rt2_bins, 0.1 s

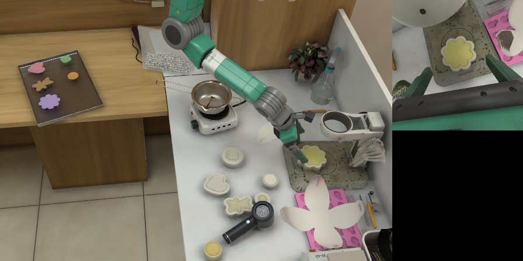R 294 -269 104, 57 -10 -82, -18 -98 -1, 110. Base. Camera -185 -1140 1248, 10 64 -76, 99 -13 2

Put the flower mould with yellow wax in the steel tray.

0 135 127 118 128 128 128 0 128 128 128
